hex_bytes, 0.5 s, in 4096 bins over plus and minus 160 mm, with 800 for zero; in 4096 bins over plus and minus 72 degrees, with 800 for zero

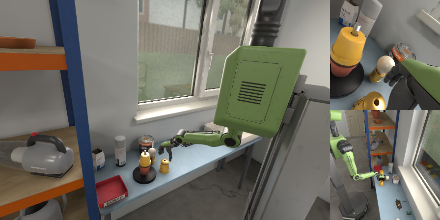R 49 693 915, 0 100 -1, -71 0 70, 76, tips 15 1 124, 21 92 126, 5 92 126, -13 93 122. Base. Camera 812, 3 36 93, 100 -7 0

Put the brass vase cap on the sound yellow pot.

7F97FA8867FC7FB7F33FA7FF83B7FF8017D58017F37CB8007FF7CA800800800800
